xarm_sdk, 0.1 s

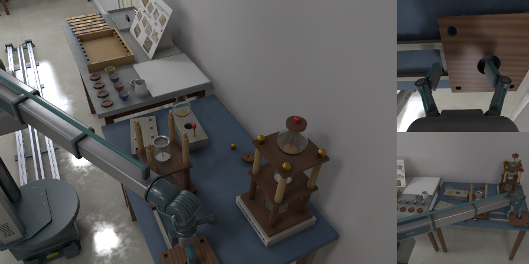R 500 -849 38, 0 0 -100, -6 -100 0, 80. Camera 297 -1339 1011, 34 66 -67, 89 -46 -1
arm.set_servo_cartesian([500.4, -848.9, 38.2, -180.0, 0.2, -3.2])
arm.set_gripper_position(709)

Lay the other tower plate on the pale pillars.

arm.set_servo_cartesian([500.4, -848.9, 23.2, -180.0, 0.2, -3.2])
